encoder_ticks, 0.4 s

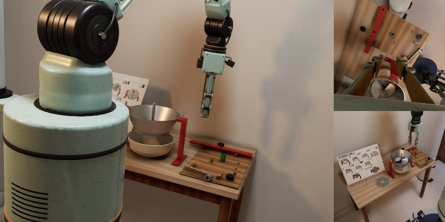R joints 14 44 113 2 24 56, 712 -167 216, -1 2 -100, -95 -31 0, 48. Torso joints 275. Camera -732 -500 623, 91 31 -28, 35 -93 11
2210,2550,3336,2076,2317,2680,48,275

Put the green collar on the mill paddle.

2267,2635,3274,2050,2284,2646,48,275
